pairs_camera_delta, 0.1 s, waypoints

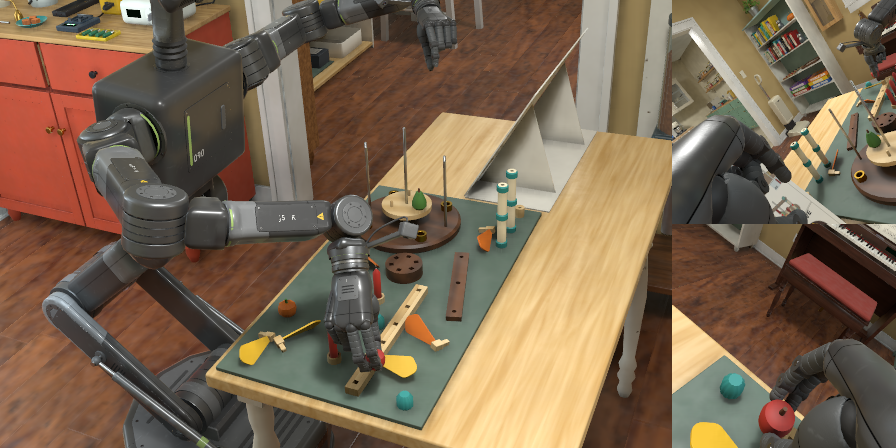R 60 209 1353, 27 88 40, -21 46 -87, 25, tips 15 27 124, 24 67 125, 6 66 125, -10 41 57, -22 41 51. L 217 -362 1912, 9 100 -1, -15 2 99, 15, tips 15 -26 124, 16 -68 125, 6 -44 74, -10 -40 66, -21 -39 60. Base. Camera 955, -8 -85 -52

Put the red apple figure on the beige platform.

R: position x=+8 y=-44 z=+32 rotation rx=-0.4 ry=-3.6 rz=-2.0 grip=-15 thumb thumb_x=+1 thumb_y=+12 thumb_z=-3 index index_x=-1 index_y=-6 index_z=-1 middle middle_x=+0 middle_y=-7 middle_z=-2 ring ring_x=+0 ring_y=+1 ring_z=-1 little little_x=+0 little_y=+1 little_z=-1 | L: position x=+0 y=+0 z=+1 grip=-1 thumb thumb_x=+0 thumb_y=+0 thumb_z=+0 index index_x=+0 index_y=+0 index_z=+0 middle middle_x=+0 middle_y=+0 middle_z=+0 little little_x=+1 little_y=+0 little_z=+0 | base forward=+0 left=+0 turn_left=+0.0
